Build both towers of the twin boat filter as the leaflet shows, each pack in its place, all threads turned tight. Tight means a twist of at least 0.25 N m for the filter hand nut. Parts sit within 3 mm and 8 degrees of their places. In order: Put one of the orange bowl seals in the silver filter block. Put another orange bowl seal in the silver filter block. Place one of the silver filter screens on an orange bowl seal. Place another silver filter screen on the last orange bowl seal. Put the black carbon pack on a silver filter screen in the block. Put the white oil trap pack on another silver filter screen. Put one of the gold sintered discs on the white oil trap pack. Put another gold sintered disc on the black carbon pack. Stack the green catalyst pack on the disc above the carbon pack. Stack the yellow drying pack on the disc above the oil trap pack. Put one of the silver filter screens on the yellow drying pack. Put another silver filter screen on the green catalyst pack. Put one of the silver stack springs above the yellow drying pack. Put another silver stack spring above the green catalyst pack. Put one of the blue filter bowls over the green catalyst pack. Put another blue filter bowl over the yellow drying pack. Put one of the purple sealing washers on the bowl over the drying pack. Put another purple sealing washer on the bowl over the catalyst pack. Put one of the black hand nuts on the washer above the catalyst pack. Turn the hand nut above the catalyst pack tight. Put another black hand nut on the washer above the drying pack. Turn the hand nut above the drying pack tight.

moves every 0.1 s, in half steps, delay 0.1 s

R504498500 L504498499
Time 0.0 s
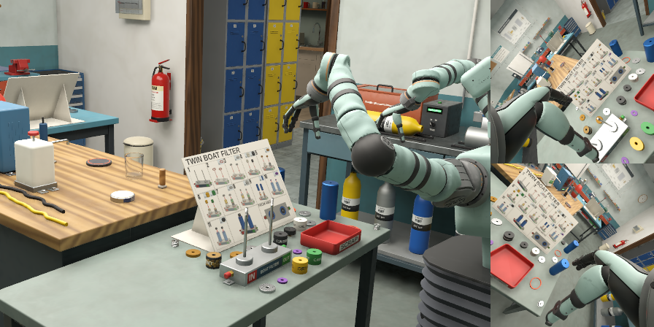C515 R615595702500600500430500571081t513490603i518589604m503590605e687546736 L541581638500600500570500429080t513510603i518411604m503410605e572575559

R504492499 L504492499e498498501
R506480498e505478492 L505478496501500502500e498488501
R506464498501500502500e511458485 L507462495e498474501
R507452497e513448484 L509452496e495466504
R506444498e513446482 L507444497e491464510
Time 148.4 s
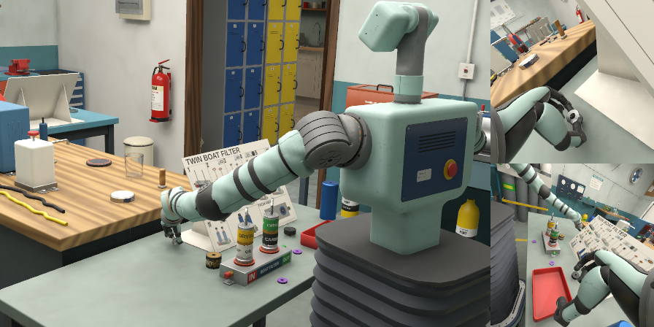C515 R593623706506591458401500487036t513506594i513573595m505537562e676593693 L455676674521597515558500418009t515477591i516447592m505463553e487613584

L523436441500530500500
L524436429501536498500
L528440425500536497500
L534442427500536497500
L539442431500536497500
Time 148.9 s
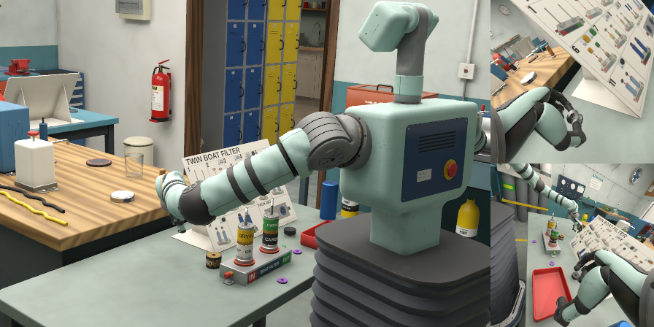C515 R593623705506591458401500487036t513506594i513573595m505537562e676593693 L461660657523597509533501406009t514477591i516447592m505462553e479608563

L546442434500536497500
L554442441500538497500
L559440447500538497500
L565440452500536497500
L568442458498536496500
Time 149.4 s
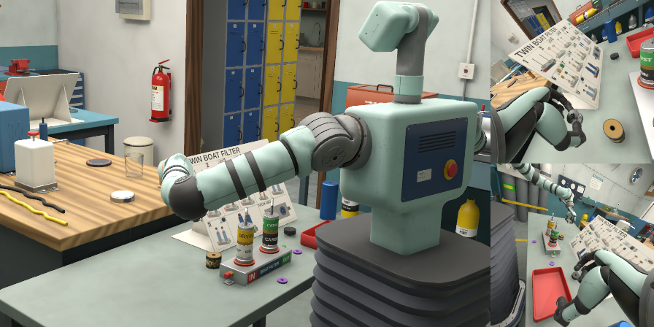C515 R593623705506591458401500487036t513506594i513573595m505537562e676593693 L475645641525597501500501400009t514477591i516447592m505462553e475599547

L572444463497538497500
L575444466498538499500
L575444468500536497500
L566452474500530497500
L552462481500522497500
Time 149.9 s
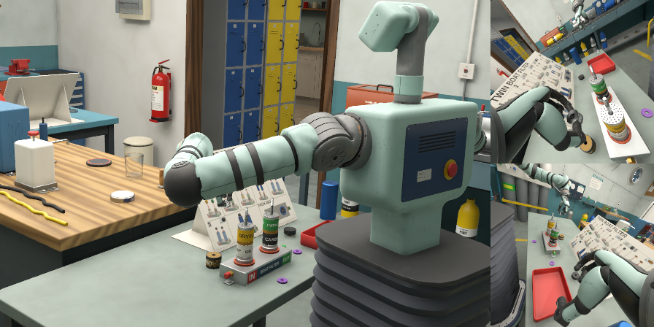C515 R593623705506591458401500487036t513506594i513573595m505537562e676593693 L495631631523597492467500405009t514477591i516447592m505462553e473590541

L533476488500512497500
L515488494500506497500
hold
L501496498t502491496
hold
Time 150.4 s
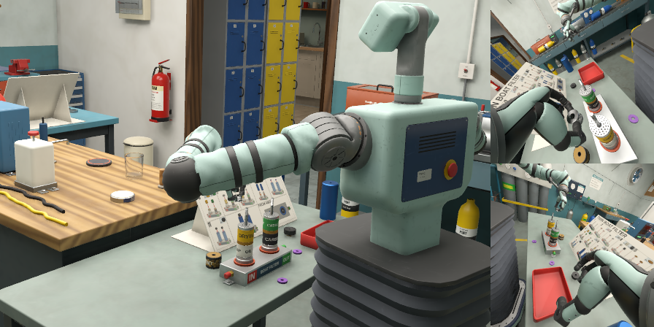C515 R593623705506591458401500487036t513506594i513573595m505537562e676593693 L500627629524597490460500409009t514477591i516447592m505462553e473587541

hold
L512496495502500504500
L525498489504500508500
L529502487506500508500
L525506489505500507500
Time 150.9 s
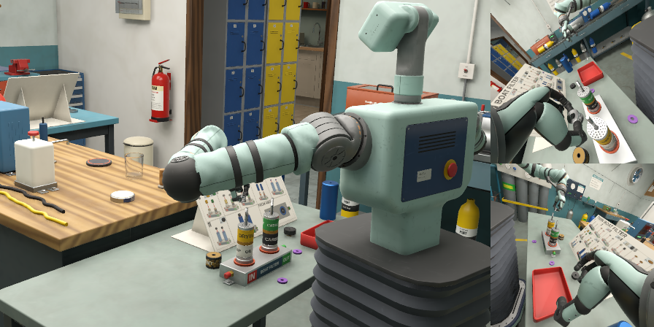C515 R593623705506591458401500487036t513506594i513573595m505537562e676593693 L504627628520598492460500409010t516477591i516447592m505462553e473587540

L516508493503500505500
L508508496
L503508497
L501510498
L501512498
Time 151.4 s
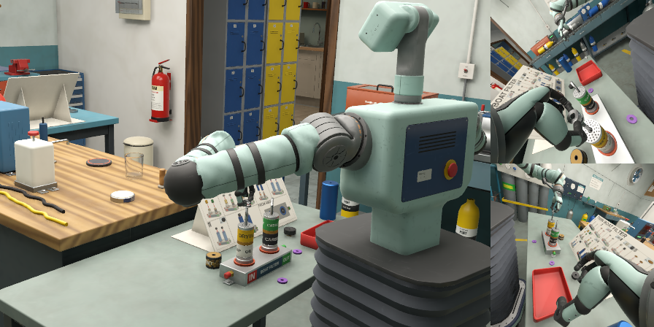C515 R593623705506591458401500487036t513506594i513573595m505537562e676593694 L506630627517598494460501409010t516477591i516447592m505462553e474588538

L501516498
L503530497
L503544497
L500544497
L501536498
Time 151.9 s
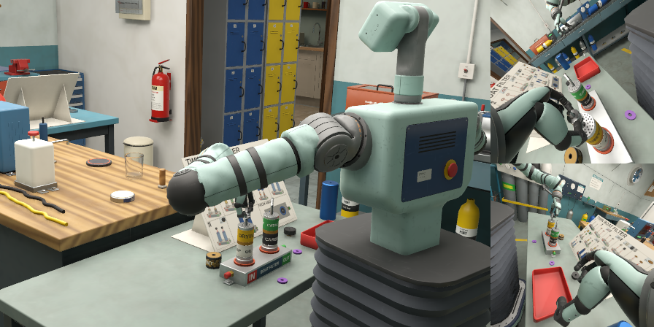C515 R593623705506591458401500487036t513506594i513573595m505537562e676593693 L506639627518598494460501409010t516477591i516447592m505462553e475593538

L501518498
hold
L501498498
hold
Lt500493497i501509496
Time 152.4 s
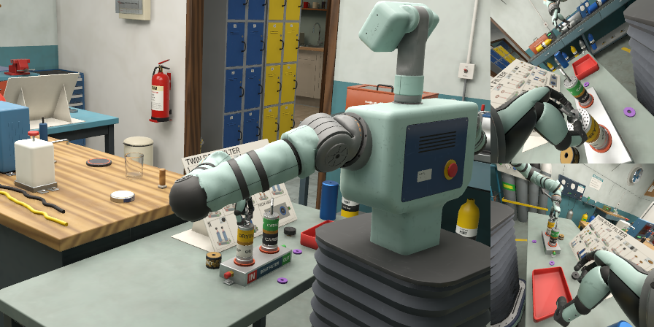C515 R593623705506591458401500487036t513506594i513573595m505537562e676593693 L506642627517598494460501409010t516477591i516447592m505462553e477596537

L501496498t500497499i500503499
Lt500501500i500499500
L501494498t500502500
L498488499t500503500i500498500
L487478503t500503500i500498500
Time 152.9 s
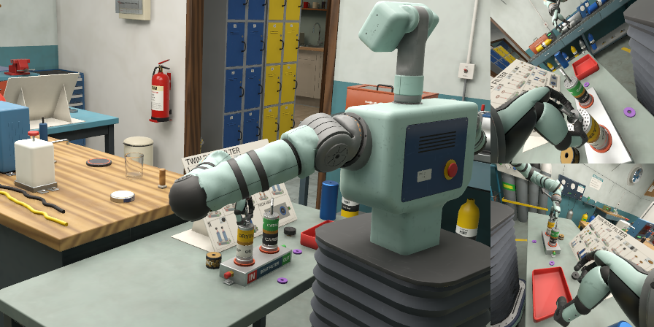C515 R593623705506591458401500487036t513506594i513573595m505537562e676593694 L506642627517598494460501409012t516479591i516446592m505462553e476596537

L472470508t499505500i499493500m500500501
L448472507t498505500i498492499m500501505
L426480499t498503499i498494499m500502506
L418496477500498500500m500501506
L419514454m500500505
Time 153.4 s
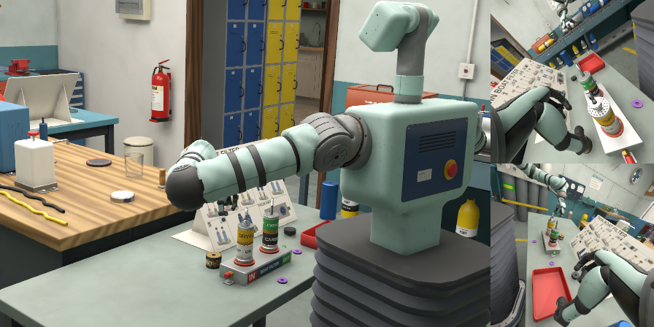C515 R593623705506591458401500487036t513506594i513573595m505537562e676593693 L493636628518598494460501408021t514485591i514437592m505464558e475591538

L423522442502498501500
L430524440
L443520450499498502500t500499500
L458514463
L478508479
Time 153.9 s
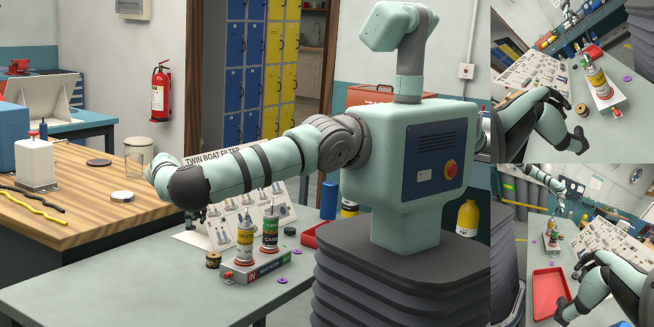C515 R593623705506591458401500487036t513506594i513573595m505537562e676593693 L474642614518598495461502408021t514484590i514437592m505464562e477588528

hold
L501498498
hold
R506500499t500502498i500497497
R515518510503506500500t500504496i500495496
R529540521504514501500t500504497i500495497
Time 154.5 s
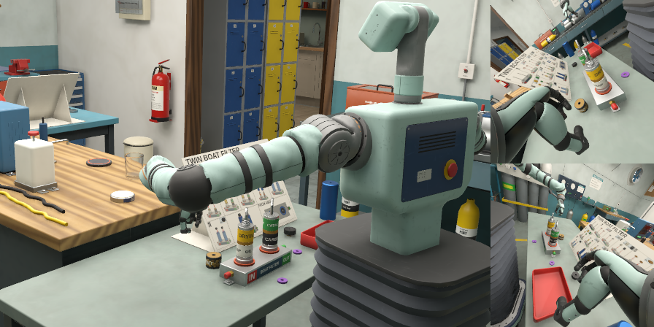C515 R593623705506591458401500487035t513507594i513572594m505537562e676593693 L472643612517598494461501408021t514484590i514437592m505464562e478588527

R544560531507520501500t500505498i500496499
R554574539510526500500t500501500i500498500
R557578541510530500500t500506499i501493499m500500499
R557580541511530499500t500502500i500499500m500499500
R554582542511530499500t501506499i501495499m500500499
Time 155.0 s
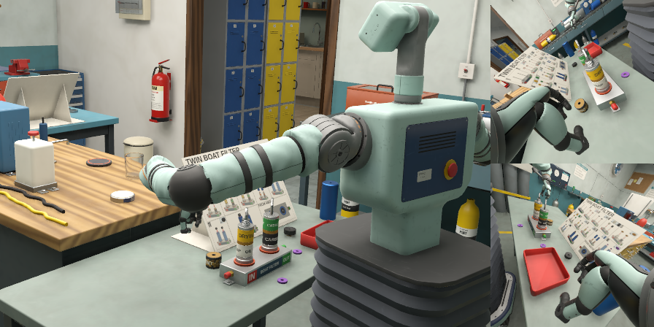C515 R604641715497593463400500508026t513512591i513565591m505537562e684600684 L472643612517598494461501408021t514484590i514437592m505464562e478588527

R554584542510530498500t500499500i499502500m500500501
R552584538511530496500i500502500
R547580534511528496500
R532566524508520496500
R518548512505514497500
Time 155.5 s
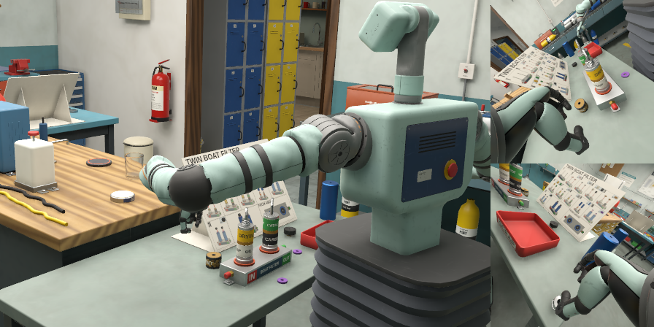C515 R618664726490596473406500535024t513514590i514565591m505537562e687609675 L472643612517598494461501408021t514484590i514437592m505464562e478588527

R506526505504508498500
R502506501
hold
hold
R499516494
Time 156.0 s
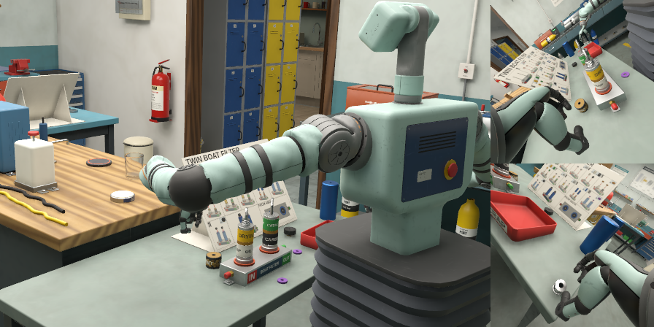C515 R620671728490597476409500541025t513514590i514565591m505537562e686612673 L472643612517598494461501408021t514484590i514437592m505464562e478588527

R499536492
R498536493e483526489
R498526493
R498512496
hold
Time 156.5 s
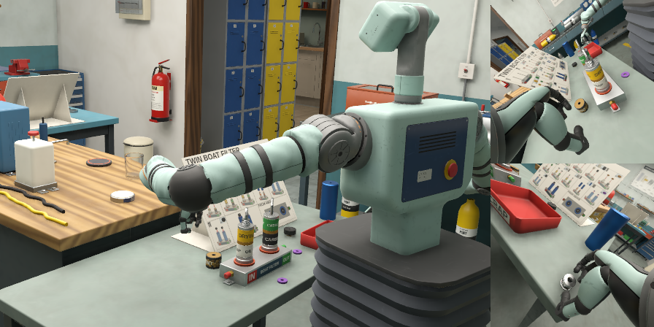C515 R620679727489597476409500541025t513514590i514565591m505537562e683617671 L472643612517598494461501408021t514484590i514437592m505464562e478588527

hold
Rt501502500i500498500
R501498498t501504500i500496501
Ri500496501
R501498498t500503500i500495500
Rt500502500i501495500
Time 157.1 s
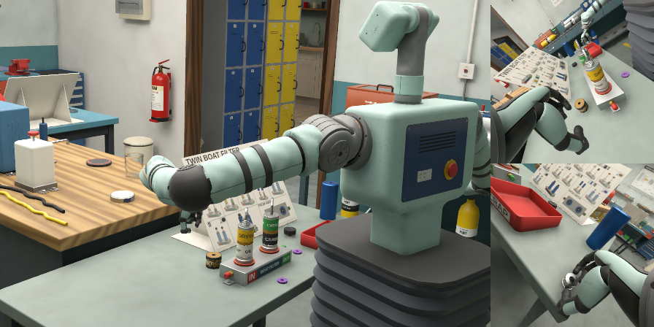C515 R620679727490597476409500541020t514517590i514561592m505537562e683617671 L472643612517598494461501408021t514484590i514437592m505464562e478588527

Rt500502500i501495500
Rt501503500i501495500
Rt500503500i500495500
Rt500503500i500495500
Ri500497500
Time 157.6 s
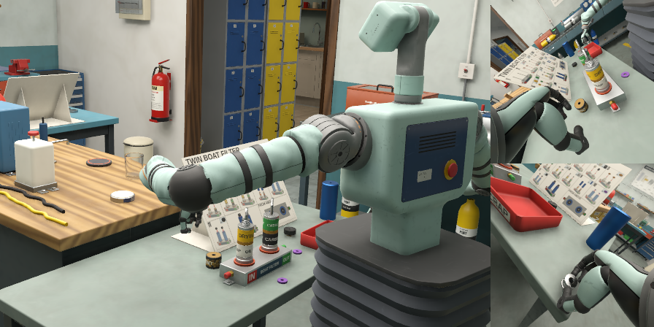C515 R620679727490597476409500541012t514521591i515554592m505537562e683617671 L472643612517598494461501408021t514484590i514437592m505464562e478588527

Rt500503499i501497498m500500499
Rt501507497i502493496m500500497
Rt501510496i502490494
R501498498m500500497
Rt501510496i502488494m500500497
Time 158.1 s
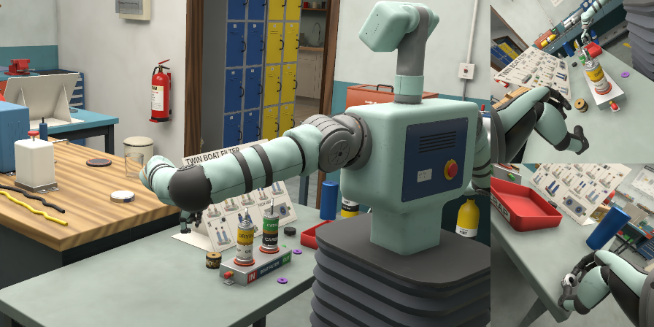C515 R620679727490597476409500541010t515523590i515553592m505537560e683617671 L472643612517598494461501408021t514484590i514437592m505464562e478588527

R501498498
Rm500500497
hold
hold
R501496498m500500498
R498490499
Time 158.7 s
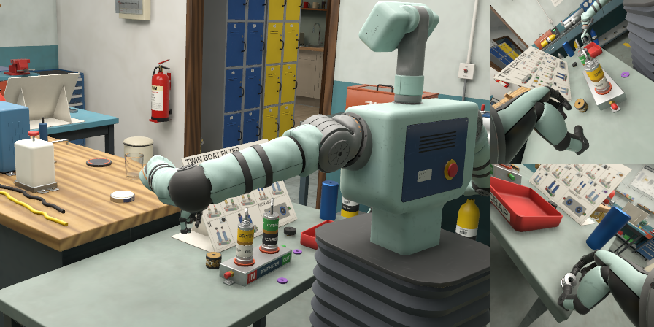C515 R620679727490597476409500541010t515523591i516553592m505537556e683617671 L472643612517598494461501408021t514484590i514437592m505464562e478588527

R491474495
R479460488m500501498
R452452476
R429448467
R415450464
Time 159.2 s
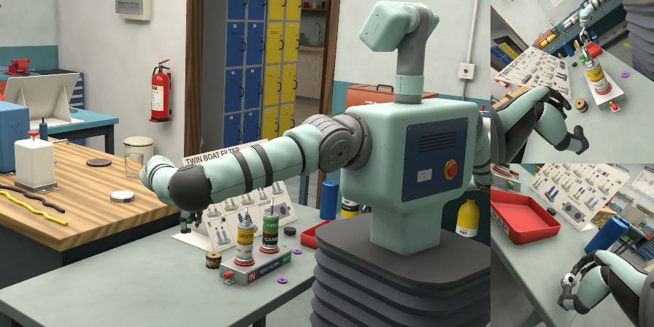C515 R614672724490597477409500541010t515523591i516553592m505538553e685615672 L472643612517598494461501408021t514484590i514437592m505464562e478588527

R411454460
R409456459e468510520
R411456458e459514521
R412458456e455514523
R412458453e450514523
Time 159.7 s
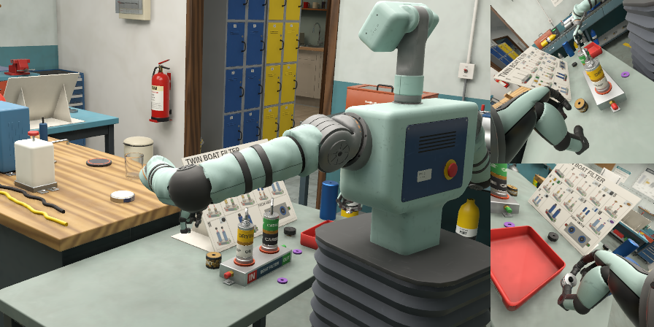C515 R589660713490597477409501541010t515523591i516553592m505538552e678615678 L472643612517598494461501408021t514484590i514437592m505464562e478588527

R414458447e445514522
R416456444e442514520
R422456441e438514519
R424458438e435514516
R427458432
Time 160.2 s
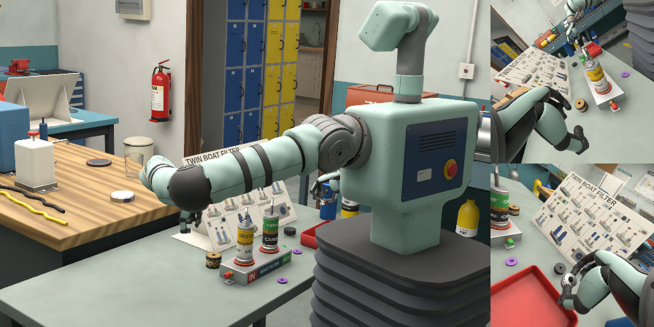C515 R566649699490597477409500541010t515523591i516553592m505538552e662619684 L472643612517598494461501408021t514484590i514437592m505464562e478588527

R429458429
R433458427
R437458425
R440458422e416508498
R441458421e411506492
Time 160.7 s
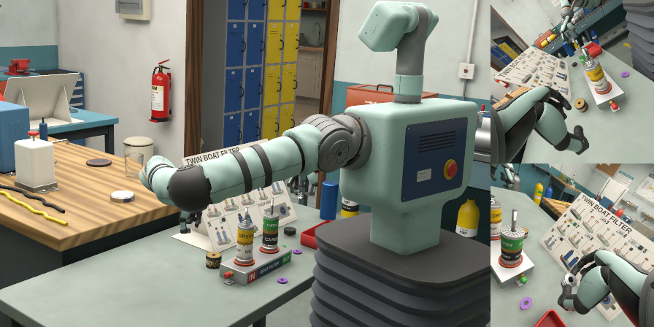C515 R546639679490597477409500541010t515523591i516553592m505538552e642621687 L472643612517598494461501408021t514484590i514437592m505464562e478588527

R441458421
R441460423
R451466434
R465472451
R480482471
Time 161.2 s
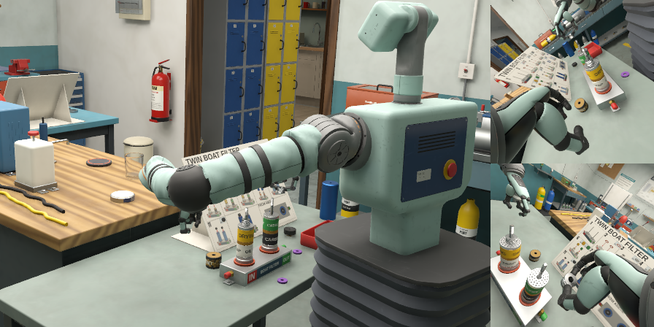C515 R530629659490597477409500541010t515523591i516553592m505538552e618620684 L472643612517598494461501408021t514484590i514437592m505464562e478588527

R493490486
hold
hold
hold
hold
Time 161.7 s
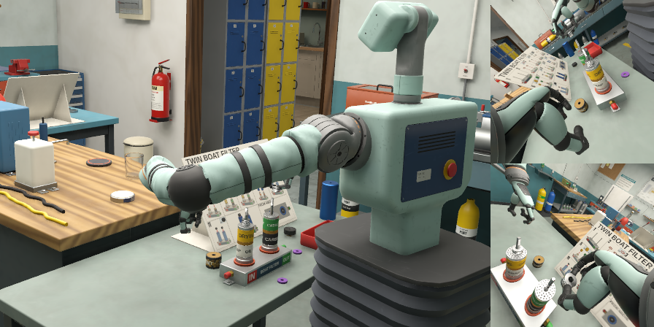C515 R527627655490597476409500541010t515523591i516553592m505538552e613619683 L472643612517598494461501408021t514484590i514437592m505464562e478588527

hold
hold
R504498501
hold
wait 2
R499496489
